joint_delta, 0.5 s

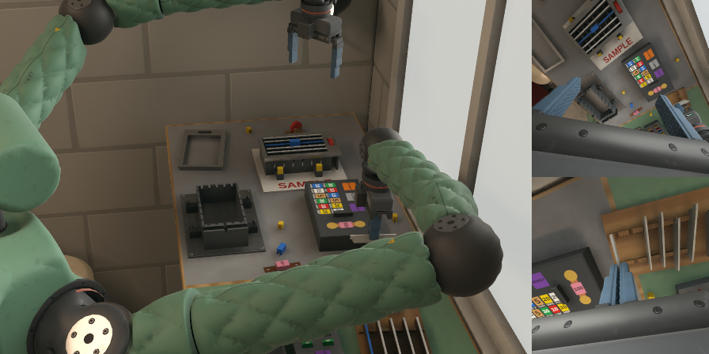R joints 120 46 -122 105 -73 76 -83, 771 -261 89, 0 0 -100, -72 -70 0, 2. L joints 119 17 -104 65 117 -97 46, 915 30 341, 0 0 -100, 0 -100 0, 110. Torso joints 461. Base. Camera -450 -1016 1127, 64 55 -54, 66 -75 1

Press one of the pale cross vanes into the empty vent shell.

R509412534511538496573498 L500499500498500499499500 T499 B500500500
